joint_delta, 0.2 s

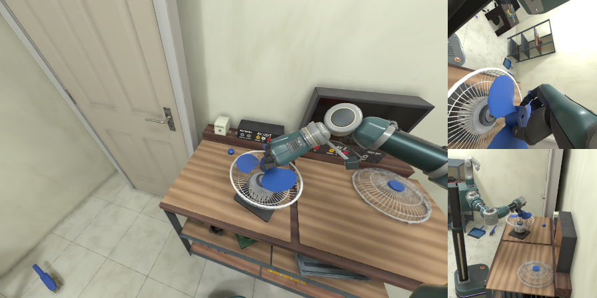R joints 100 81 -95 115 130 -63 -98, 447 -211 227, 47 21 -86, -39 92 1, 24, tips 13 20 124, 17 72 125, 6 45 63, -10 43 56, -22 41 51. Torso joints 715. Base. Camera 135 -17 594, 74 -10 -67, -14 -99 0

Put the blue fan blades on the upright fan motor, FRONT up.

R498501499499500500497485t505527493i502474492m500499501r500499500l500500500 B500500500
